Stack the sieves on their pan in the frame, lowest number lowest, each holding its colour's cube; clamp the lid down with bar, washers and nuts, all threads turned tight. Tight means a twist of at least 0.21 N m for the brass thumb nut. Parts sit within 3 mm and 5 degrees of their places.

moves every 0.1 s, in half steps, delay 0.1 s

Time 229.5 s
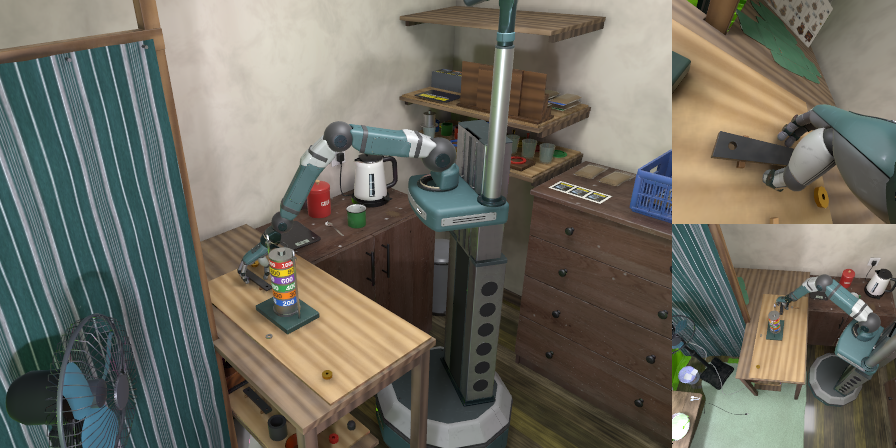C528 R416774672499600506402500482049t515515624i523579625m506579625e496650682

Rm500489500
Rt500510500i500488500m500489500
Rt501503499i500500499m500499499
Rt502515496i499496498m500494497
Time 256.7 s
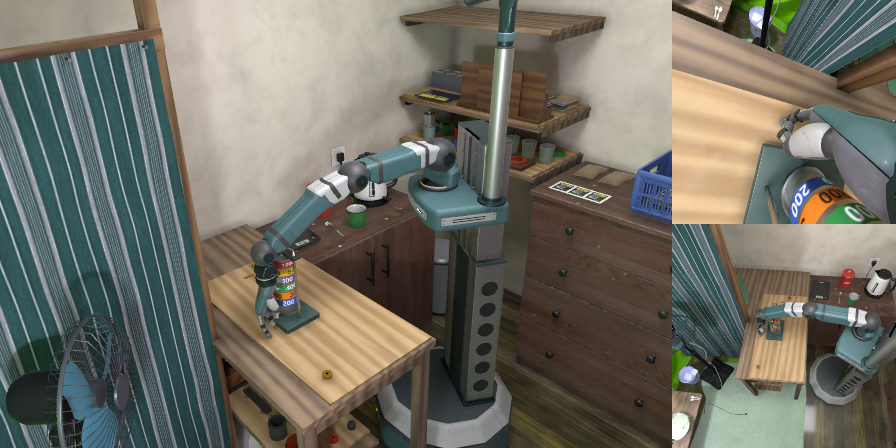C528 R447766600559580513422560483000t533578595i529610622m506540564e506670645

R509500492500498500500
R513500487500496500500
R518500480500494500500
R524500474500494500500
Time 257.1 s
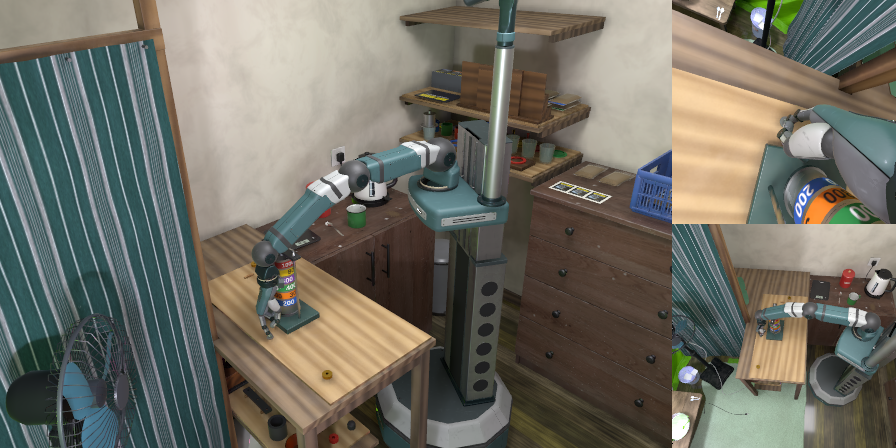C528 R448767599559580513422560482000t533578595i529610622m506540564e506669644

R527500469500494500500
R531500467498492501500
R532502466498492504500
R532502469498492504500
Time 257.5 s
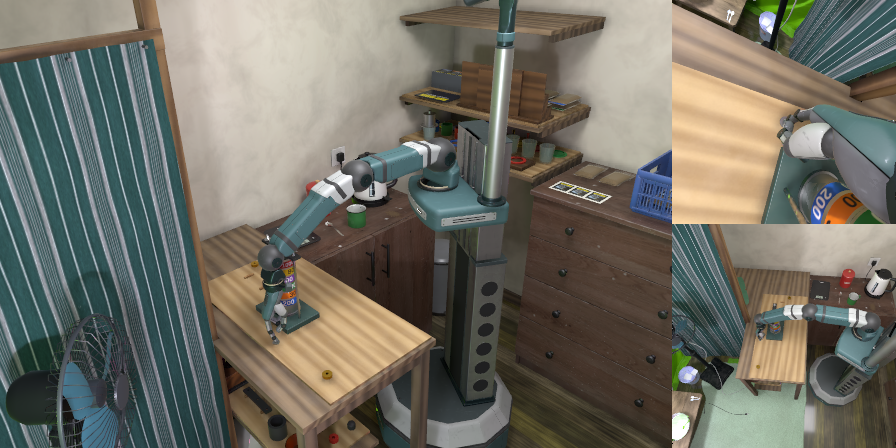C528 R453767592557580516423559478000t533578595i529610622m506540564e509667640

R532502469496492505500i500500499
R528502474498492504500
R525502476498494501500
R516500481498496501500i500499500
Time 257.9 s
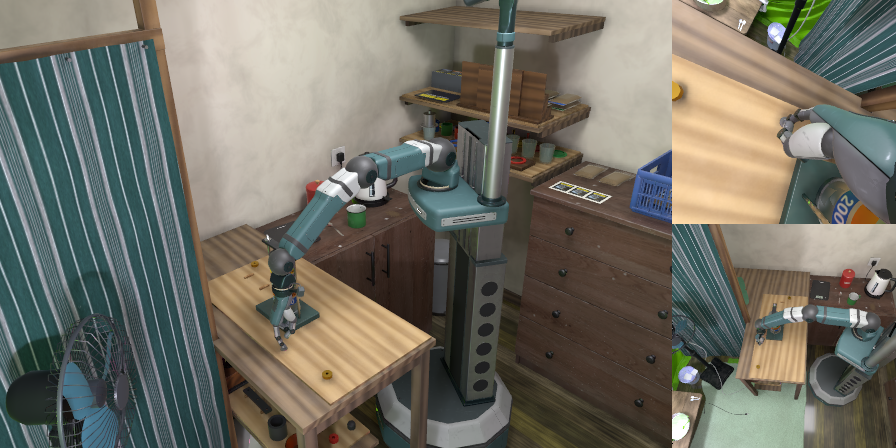C528 R460767586554582517422557472000t533578595i529609621m506540564e512663637

R513500487
R507500493500498500500i500501500
hold
R500500500
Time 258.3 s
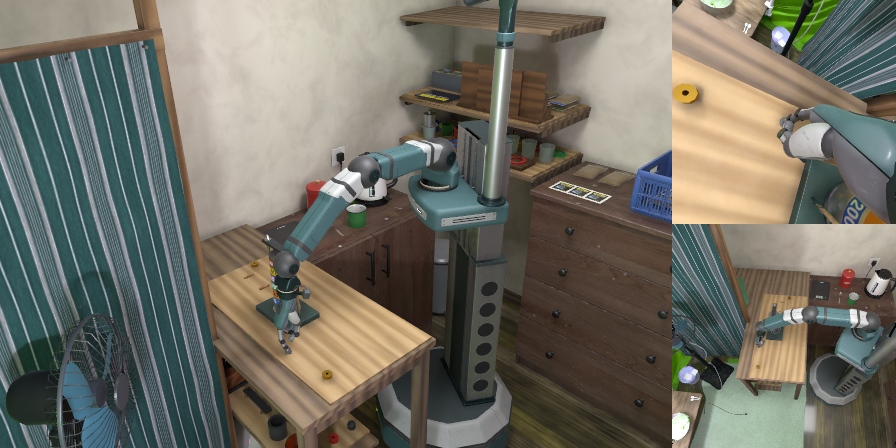C528 R462767583553583518423556470000t533578595i529609621m506540564e513662635

Ri500500501
Ri500499501
Ri500499501
hold
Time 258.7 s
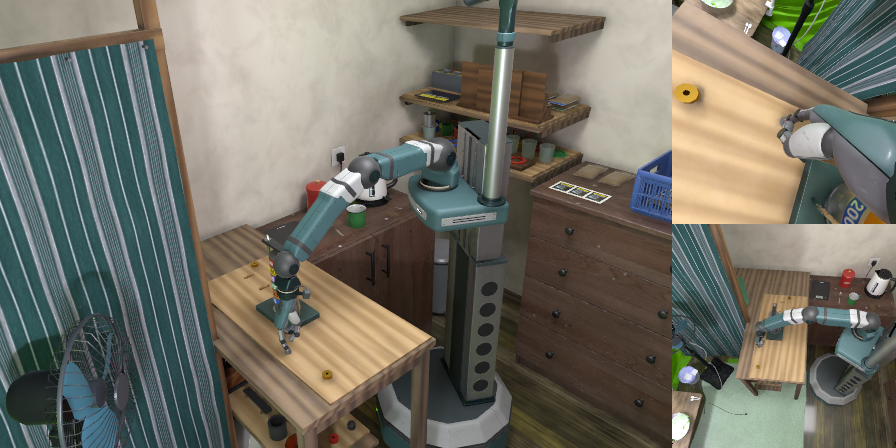C528 R462767583553583518423556470000t533578595i529609622m506540564e513662635

hold
Ri500501500
hold
Ri500501499
R496494498i500502499
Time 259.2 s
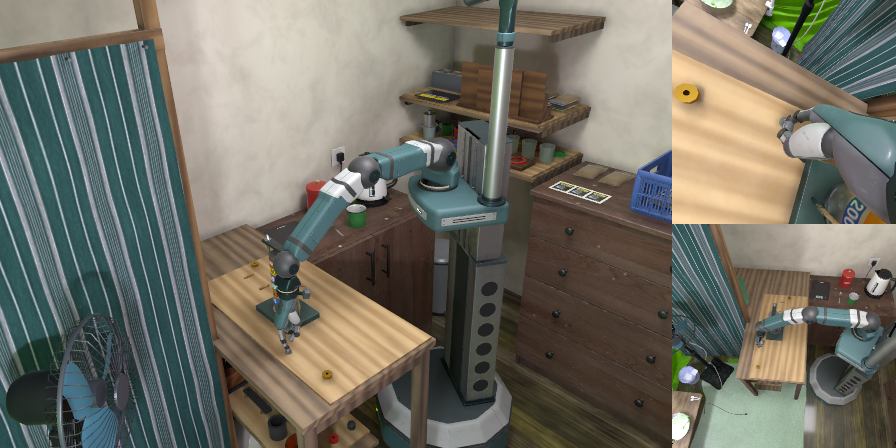C528 R462767583553583518423556470000t533578595i529609622m506540564e513662635

R490480492
R486472490498498504500i500501500
R488480489490490514500i500499500
R490494490483482521500
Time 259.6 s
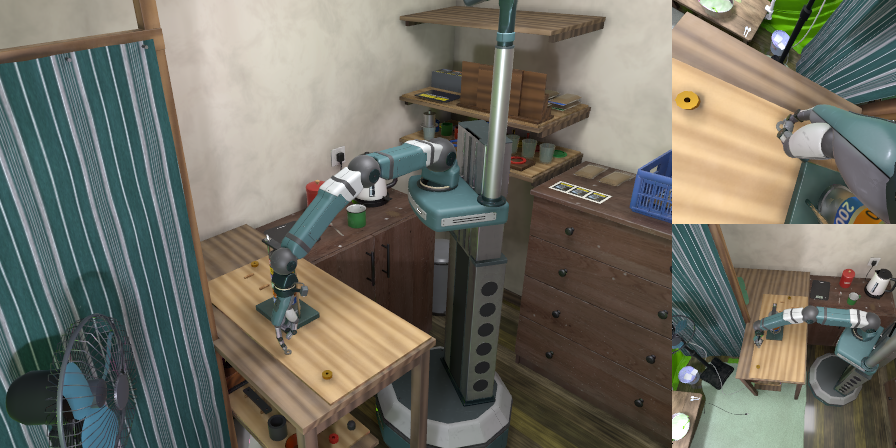C528 R460763581551584518422554468000t533578595i529611621m506540564e513662635

R492500491482480527500
R492502491480480528500
R492504491482482530500
R493504493483482529500
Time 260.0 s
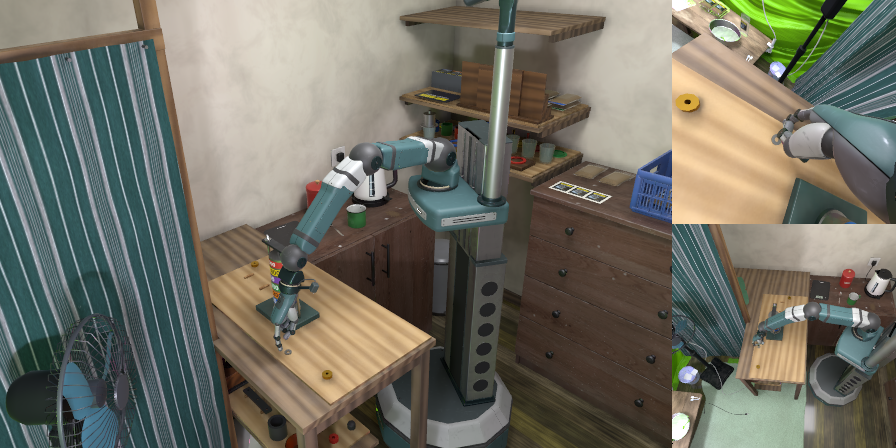C528 R458764579532594512419533451000t533578595i529610621m506540564e515652636

R493506493484482530500
R492504491484482530500
R493506493486484529500
R490506492490488524500
